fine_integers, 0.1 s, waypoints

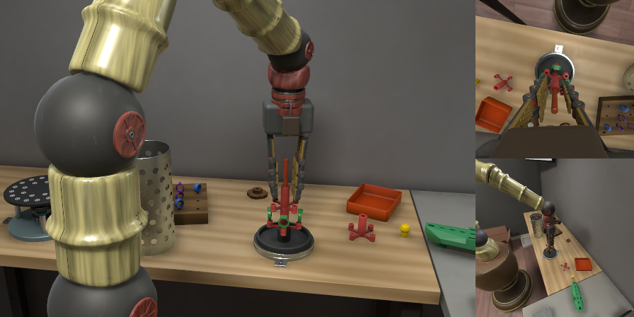R 441 -323 136, 1 0 -100, 9 100 0, 30. Base. Camera -527 -82 606, 91 -14 -38, -15 -99 0
44087,-32316,13575,1441,31327,-25,2977,0,0,0

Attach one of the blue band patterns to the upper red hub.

44200,-32347,14925,1200,31347,-44,2975,-8,4,0
